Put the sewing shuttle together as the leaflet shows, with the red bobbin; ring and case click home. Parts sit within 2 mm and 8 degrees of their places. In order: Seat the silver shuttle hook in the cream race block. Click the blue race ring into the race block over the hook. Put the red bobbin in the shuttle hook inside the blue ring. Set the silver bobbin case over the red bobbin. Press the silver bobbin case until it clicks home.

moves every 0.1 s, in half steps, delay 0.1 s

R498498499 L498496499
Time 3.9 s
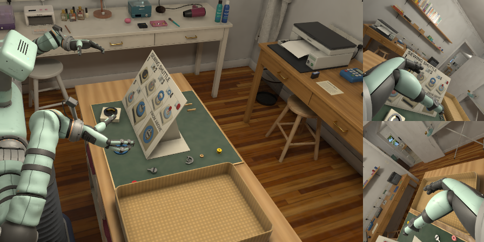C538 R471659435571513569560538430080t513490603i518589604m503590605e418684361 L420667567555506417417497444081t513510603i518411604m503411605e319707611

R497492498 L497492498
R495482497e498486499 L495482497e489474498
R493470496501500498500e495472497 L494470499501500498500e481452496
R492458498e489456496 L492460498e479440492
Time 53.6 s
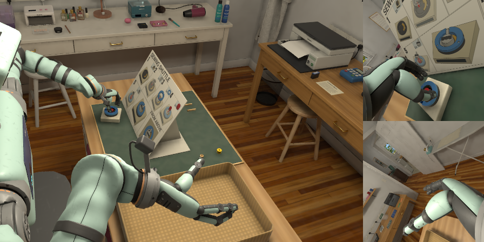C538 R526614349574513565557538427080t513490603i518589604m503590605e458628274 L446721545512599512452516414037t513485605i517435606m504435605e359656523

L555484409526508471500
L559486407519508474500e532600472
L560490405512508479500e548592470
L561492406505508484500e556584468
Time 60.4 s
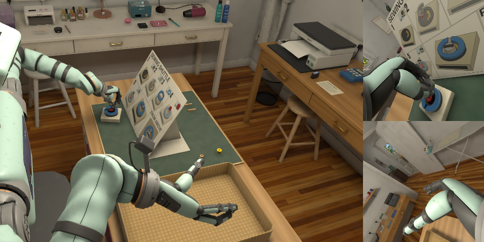C538 R526614349574513566557538427080t513490603i518589604m503590605e458628274 L445717548510599509451513414020t513478605i518446606m503445605e359652524

L477524524489498512500
L490522510
L496512502499500502500
hold
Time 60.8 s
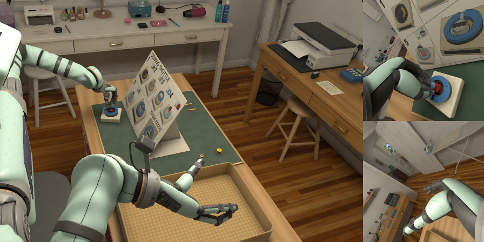C538 R526614349574513566557538427080t513490603i518589604m503590605e458628274 L440723554500600500452500412020t513478605i518446606m503445605e360651524

Lt502489497
hold
L499496497
hold
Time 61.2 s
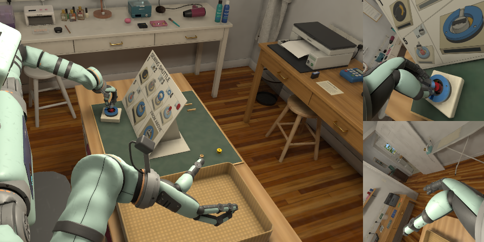C538 R526614349574513566557538427080t513490603i518589604m503590605e458628274 L440724555500600500452500412020t513477604i518446606m503445605e360652524

L499496497
hold
hold
L502504497
L502514497501502498500
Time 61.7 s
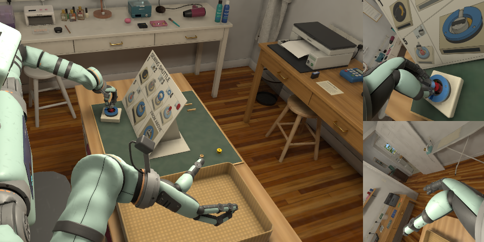C538 R526614349574513566557538427080t513490603i518589604m503590605e458628274 L440724554500600500452500412020t513477604i518446606m503445605e360652524

L501514498
L499512497
L498510499
L498508499
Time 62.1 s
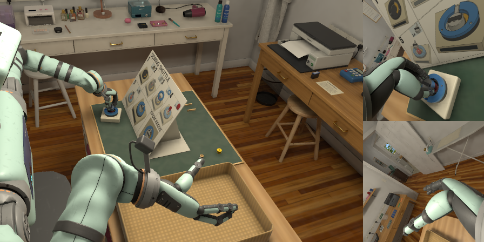C538 R526614349574513566557538427080t513490603i518589604m503590605e458628274 L441727554501600500451501413020t513477604i518446606m503445605e360655524

L497504498
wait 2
Lt501492498i499507498
Lt500497500i500502500m500501500
Lt500501500i500499500m500499500
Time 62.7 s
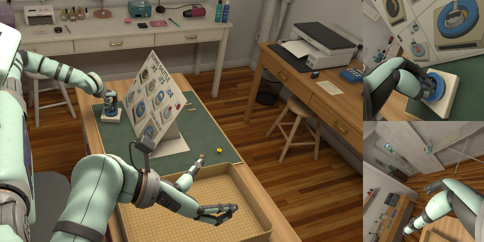C538 R526614349574513566557538427080t513490603i518589604m503590605e458628274 L440729554501600500451501413020t513478604i518446606m503445605e360657524

Lt500501500i500498500m500498500
Lt500501500i500498500m500497500
Lt500502500i500498500m500497500
Lt500505500i500493500m500495500
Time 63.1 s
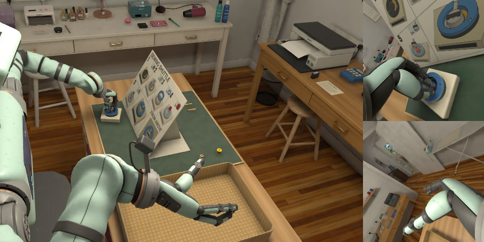C538 R526614349574513566557538427080t513490603i518589604m503590605e458628274 L440729554501600500451501413024t513479605i518444606m503443605e360657524

Lt500504500i500493499
Lt500502500i500496499
hold
L498496499
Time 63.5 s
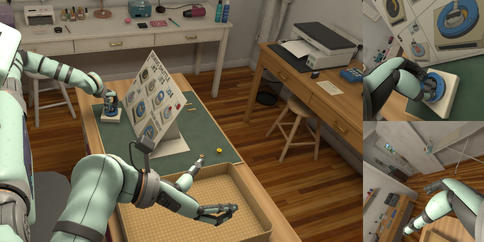C538 R526614349574513566557538427080t513490603i518589604m503590605e458628274 L440729554501600500451501413033t513483605i518438605m503439605e360657524

L498488499
L498480499
L499474497
L499470497
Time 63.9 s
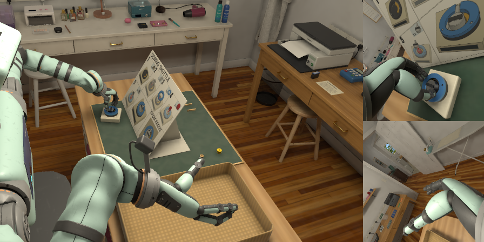C538 R526614349574513565557538427080t513490603i518589604m503590605e458628274 L440726554501600500451501413032t513483605i518438605m503438605e360655524

L500472500
L498480499
L498488499
hold
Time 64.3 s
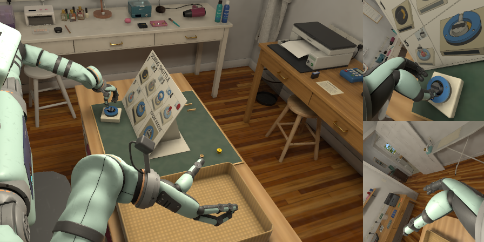C538 R526614349574513565557538427080t513490603i518589604m503590605e458628274 L440722554501600501451501413032t513483605i518438605m503438605e360650524

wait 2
Lt513495500i500491501m500496501
Lt533479494i502472497m500481503
Lt543461481i503452485m500453496
Lt533448467i504454479m500442483
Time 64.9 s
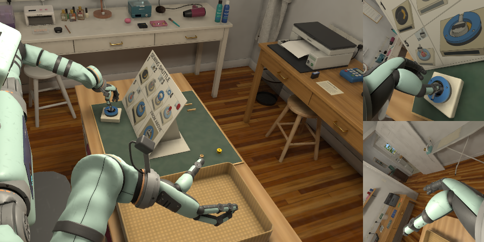C538 R526614349574513566557538427080t513490603i518589604m503590605e458628274 L440722554501600500451501413037t534474604i519421605m503428608e360650524

Lt504445461i503469480m500453479
Lt489461471i502486487
Lt488480485i500497497m500495496
Lt494497499i497509508m500508506
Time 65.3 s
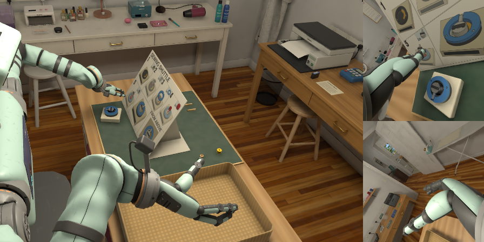C538 R526614349574513566557538427080t513490603i518589604m503590605e458628274 L440722554501600500451501413026t552416564i522382584m503373589e360650524

Lt498512508i492534522m500536517
Lt491525512i493560522m500574503
Lt481536508i496566512m502578472
Lt473538497i498545502m502554458
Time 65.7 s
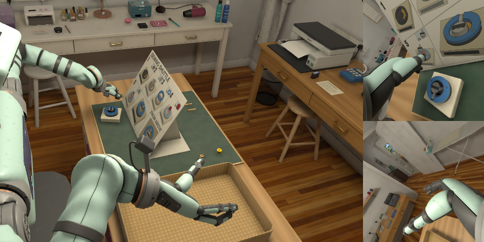C538 R526614349574513566557538427080t513490603i518589604m503590605e458628274 L440722554501600500451501413000t543428573i515423607m502428604e360650524

Lt479528496i500522497m502520466
Lt489515496
Lt494507499i500504499
L498498499t497503498i500504499
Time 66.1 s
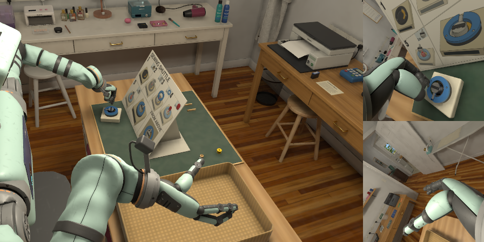C538 R526614349574513566557538427080t513490603i518589604m503590605e458628274 L440722554501600500451501413000t520460570i514456605m505464564e360650524

L497508498i500504499m500500499
L494516499499500502500i501504499
L496518500
L497514501i500501500
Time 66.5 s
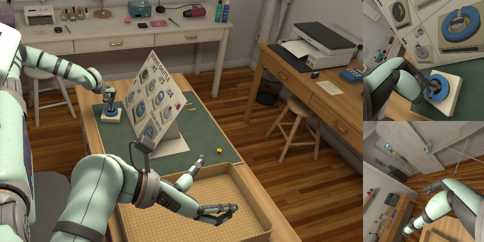C538 R526614349574513566557538427080t513490603i518589604m503590605e458628274 L440725554500600500451500413000t518462568i515460604m505464562e360652524

L498506499i500499500
hold
hold
hold
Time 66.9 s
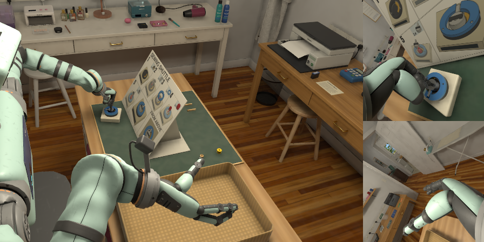C538 R526614349574513566557538427080t513490603i518589604m503590605e458628274 L440726554500600500451500413000t518463568i515461604m505464562e360654524

L498502499i500499500
L498508499
L500510500i499500500
L498514499
L497516498
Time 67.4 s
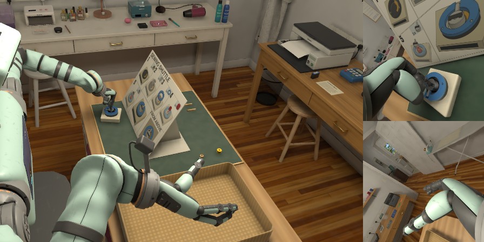C538 R526614348574513566557538427080t513490603i518589604m503590605e458628274 L440727554500600500451500413000t518463568i515463603m505464562e360655524

L497520498i499497501
hold
L496522500i499497501
L497524501
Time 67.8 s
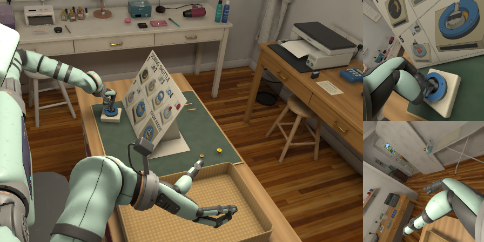C538 R525614348574513566557538427080t513490603i518589604m503590605e458628274 L440727554501600501451501413000t518463568i515463604m505464562e360656524

hold
L496524500i499493502
hold
L496526500i499492502
Li498491503
Li498490503
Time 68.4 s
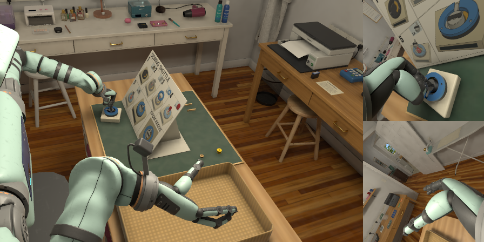C538 R525614347574513566557538428080t513490603i518589604m503590605e458628274 L440728554501600501451501413000t517463568i515463603m505464562e360656524

hold
Li499492502
hold
L497524501
L498510499499500502500i498489503
L501492498500500500500
L516466493506500494500i499492502
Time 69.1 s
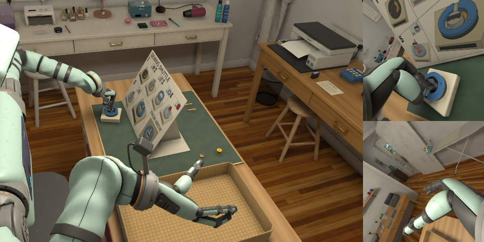C538 R525614348574513566557538427080t513490603i518589604m503590605e458628274 L440727553501600501451501413000t518463568i515460604m505464562e360656524

L531440483513500489500i499497501
L547430467523500481500i500502499
L562432453529500473500i500503499
L566442453531502470500
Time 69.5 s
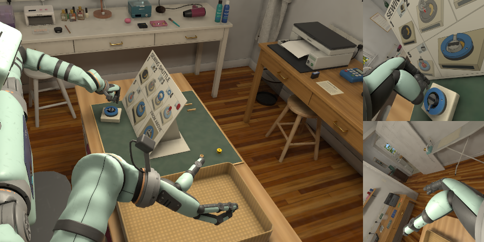C538 R526614349574513565557538427080t513490603i518589604m503590605e458628274 L449716549512598513452518414000t518463568i514458605m505464562e360654524

L562452460530502471500
L551464467523500476500i500501500
L543472474518500481500
L530478480515500486500
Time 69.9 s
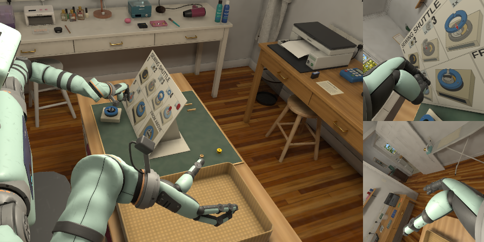C538 R526614348574513565557538427080t513490603i518589604m503590605e458628274 L462706541530590532458543420000t518463568i514459605m505464562e365667523

L518484485509500492500
L508492491505500496500
hold
hold
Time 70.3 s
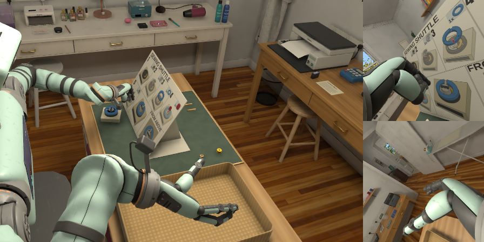C538 R526614348574513565557538427080t513490603i518589604m503590605e458628274 L466703539535586538461550423000t518463568i514460605m505464562e368674522

hold
hold
hold
L497498501
hold
L497498501
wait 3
Lt500500506i499493502m500500503
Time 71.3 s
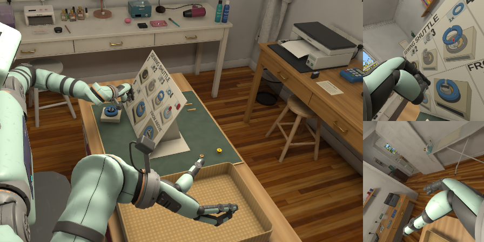C538 R526614348574513566557538427080t513490603i518589604m503590605e458628274 L466704539535586537461550423000t518463568i514460605m505464562e368674522

Lt498507525i499477504m499496519
Lt496528536i501462502m498477537
Lt496543529i502463499m499456538
Lt497540515i501471496m501455525
